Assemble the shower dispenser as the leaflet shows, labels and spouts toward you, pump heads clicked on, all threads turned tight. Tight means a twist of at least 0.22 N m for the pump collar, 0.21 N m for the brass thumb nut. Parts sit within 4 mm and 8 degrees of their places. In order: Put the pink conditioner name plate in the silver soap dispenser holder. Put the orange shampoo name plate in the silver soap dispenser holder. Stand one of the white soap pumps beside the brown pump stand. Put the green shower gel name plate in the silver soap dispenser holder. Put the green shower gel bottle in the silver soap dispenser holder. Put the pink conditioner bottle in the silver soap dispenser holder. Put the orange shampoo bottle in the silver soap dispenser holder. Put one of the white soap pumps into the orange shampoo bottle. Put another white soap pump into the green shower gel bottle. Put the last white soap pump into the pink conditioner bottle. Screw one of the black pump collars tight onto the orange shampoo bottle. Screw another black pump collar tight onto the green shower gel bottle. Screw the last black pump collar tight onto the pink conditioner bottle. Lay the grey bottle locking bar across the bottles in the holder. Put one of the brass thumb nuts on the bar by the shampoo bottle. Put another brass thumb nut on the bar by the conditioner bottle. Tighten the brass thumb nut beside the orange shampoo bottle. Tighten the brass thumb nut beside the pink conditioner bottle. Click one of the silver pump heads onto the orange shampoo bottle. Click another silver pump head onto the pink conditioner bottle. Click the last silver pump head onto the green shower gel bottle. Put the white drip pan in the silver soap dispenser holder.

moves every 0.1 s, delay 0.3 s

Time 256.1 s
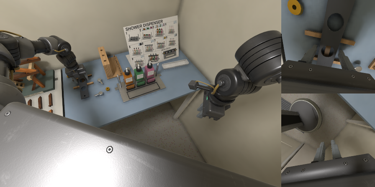C558 R563609298500600500534500594020e613504292 L396662385500600500593500536064e383557336

L500499500500500500490
L500500499500500500490
hold
hold
hold
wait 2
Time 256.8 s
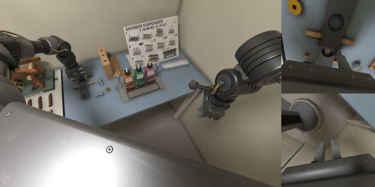C558 R563609298500600500534500594020e613504292 L396662385500600500593500535051e383557336

L512487500
L525473500
L537460501
L543454500
L548450500e511474511
L548450500e516473512
L548450500e522466514
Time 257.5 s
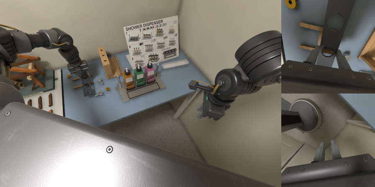C558 R563609298500600500534500594020e613504292 L408650385500600500593500536051e383553336

L547451500499503500500e526460514
L544454500499515500500e527461512
L542458500500527500500e527463509
L547464500500535500500e532467510
L555471500500539500500e542473513
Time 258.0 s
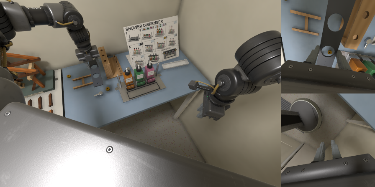C558 R563609298500600500534500594020e613504292 L432625384500600500595500532051e392536342

L564485500499541500500
L568499500500542500500
L569509500500542500500
L568513500500542499500
L565514500500540499500
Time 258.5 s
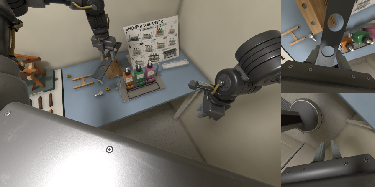C558 R563609298500600500534500594020e613504292 L460611384499600500594500466051e412521349

L561514500500537499500
L548514500500529500500
L533514500501521500500
L515509500501511499500
L504503500500503499500
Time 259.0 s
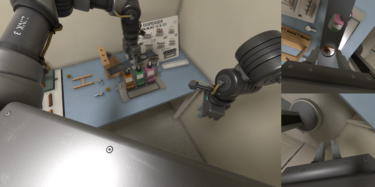C558 R563609298500600500534500594020e613504292 L493618384500600499549499413051e443524354

hold
hold
hold
hold
hold
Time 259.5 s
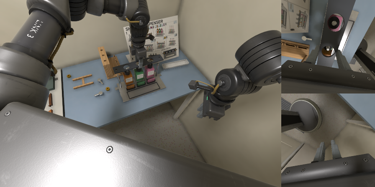C558 R563609298500600500534500594020e613504292 L500621384500600500536500407051e452526353

L500499499
hold
hold
hold
L500501500
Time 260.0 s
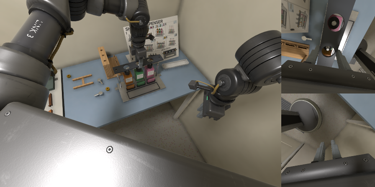C558 R563609298500600500534500594020e613504292 L500621384500600500537500407051e452526353

L500504501
L499510500
L500514500
L500516500
L500516500
L500512500
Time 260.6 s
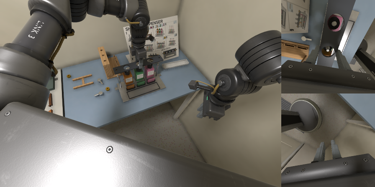C558 R563609298500600500534500594020e613504292 L500623384500600500536500407051e452527354

L500508499
L500506500
L499507500
L500508500
L500510500
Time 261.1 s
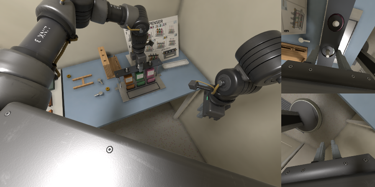C558 R563609298500600500534500594020e613504292 L500630384500600500536500407051e453532354

L500510500
L500508500
L500504499
hold
hold
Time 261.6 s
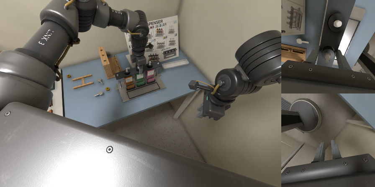C558 R563609298500600500534500594020e613504292 L500635384500600500537500407051e454536355

hold
L500501500500500500510
L500501500500500500509
hold
hold
hold
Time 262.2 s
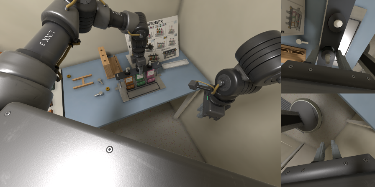C558 R563609298500600500534500594020e613504292 L500636384500600500536500407051e454536355

hold
L500497499
L500484499
L498469501
L493456506
L485453513
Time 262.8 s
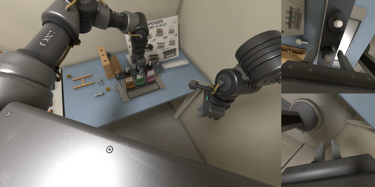C558 R563609298500600500534500594020e613504292 L500636384500600500536500407060e454536355

L473469524
L462489533
L461503533
L469506527e491512503
L483505515
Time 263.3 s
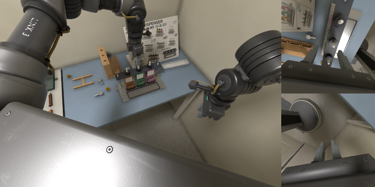C558 R563609298500600500534500594020e613504293 L494617390500600500536500407060e448524354

hold
hold
hold
B500500501
B503500507
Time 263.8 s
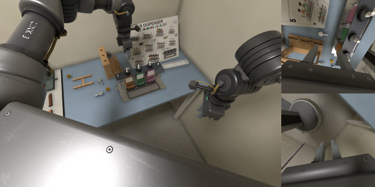C558 R563609298500600500534500594020e613504292 L481619400500600500536500407060e444528354

B509500519
L499500500 B516500533
R499500503 L498501502 B521501547
L497502503 B526501558
B531502567
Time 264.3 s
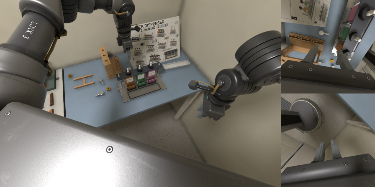C558 R563609299500600500534500594020e613505293 L481618401500600500536500407060e444528355

R498500500 B534502573
L499500500 B535502577
R499500500 B536503577
B535503576
B533502571
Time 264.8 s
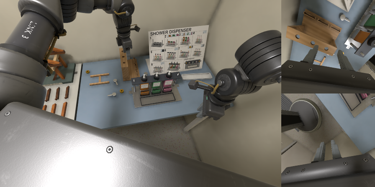C558 R563609299500600500534500594020e613504292 L481618400500600500537500407060e444528355

B530502563
B526502556
B520501544
L501499498 B515501531
B509501518
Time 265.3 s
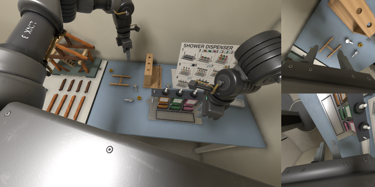C558 R563609298500600500534500594020e613504292 L481619400500600500536500407060e444528354

R502500498 L502498498
R502500498 L502499499
hold
hold
hold
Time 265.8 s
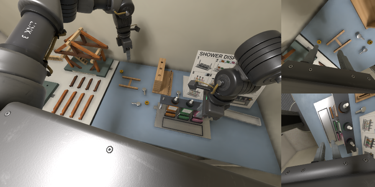C558 R563610298500600500534500594020e613504292 L481619400500600500536500407060e444528354

hold
hold
L501499499
hold
hold
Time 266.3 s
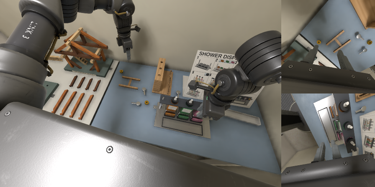C558 R563610298500600500534500594020e613505292 L481619400500600500536500407060e444528354

L495511502500490500482 B500500500
L489524505500478500500
L484536507500468500500
L482541508500461500500
L480545508500458500500
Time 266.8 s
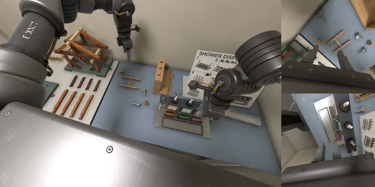C558 R563610298500600500534500594020e613505293 L481620401500600500541500409056e444529355

L480546508500457500500
L481545508501458500500
L482542508501461500500
L486535506500470500500
L491527504500479500500
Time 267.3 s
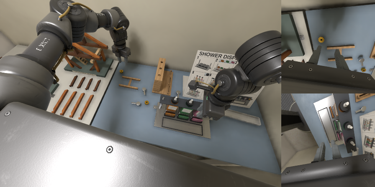C558 R563609298500600500534500594020e613505292 L471641405500600499590500455042e442548356

L496515502501489500500
L499504501501496500500
hold
hold
L501508501
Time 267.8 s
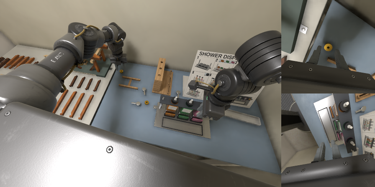C558 R563610298500600500534500594020e613505292 L465658407500600500600500503042e446563354

L501515501500501500500
L501517500
L500513500
L500507500
hold
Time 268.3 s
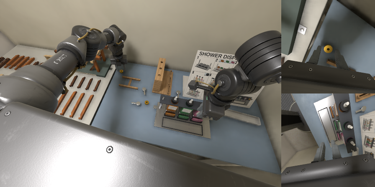C558 R563609298500600500534500594020e613505292 L465661408500600500600500503042e449566353

hold
L500500500
hold
L500500500500500501460
L500500500500500501460
L500500500500500500460
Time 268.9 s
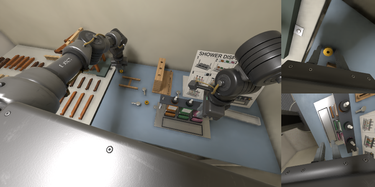C558 R563609298500600500534500594020e613505292 L465664408500600500600500503042e452569352

L500500500500500500472
hold
hold
hold
hold
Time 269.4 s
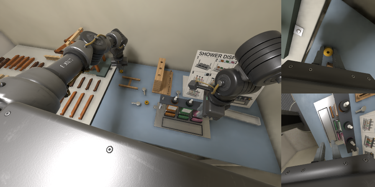C558 R563610298500600500534500594020e613505292 L465664408500600500600500503026e453569352

hold
hold
hold
L499500500
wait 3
R488504509500491500522
R476510519500481500500
R464514528500472500500 L500501500
R457517533500466500500e457515528
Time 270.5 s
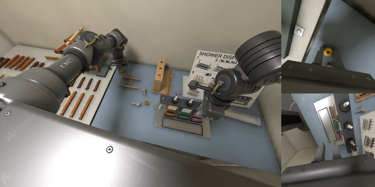C558 R563610299500600500533500594020e613505292 L465664408500600500600500503026e453569352

R454518535500463500500e452515526
R453519536501461500500e450518524
R453519536501461500500e450517520
R453519537501462501500e448516516
R452519537501462501500
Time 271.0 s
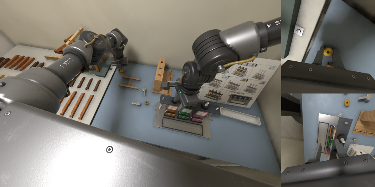C558 R543618315500600499477501597042e595511305 L465664408500600500600500503026e453569352

R454521536501461500500e450525511
R460531531501461500500e460542511
R469543525501462501500e469553509
R483553515501463501500e481555506
R493556507501464500500e489557502
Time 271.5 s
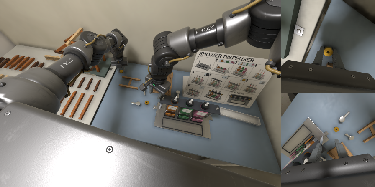C558 R519629334500600500419500559042e568522314 L465665408500600500600500503026e453569352

R499550502501471500500e495552501
R500539500501479500500e499541498
R501522500501488500500e501523498
R501508500
hold
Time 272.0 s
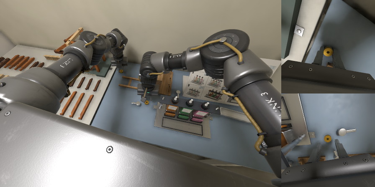C558 R511654339500600499400500504042e558549316 L465664408499600500600501503026e453569352

hold
R501508500500501500500e501509499
R501516500e500520498
R501517499e498520498
R500513500e497513498
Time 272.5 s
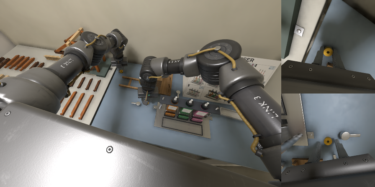C558 R512658339500600500400500497042e558555316 L465665408499600500600501503026e453570352

R500507500500500500500
hold
hold
R500500500500500500460
R500500500500500500460
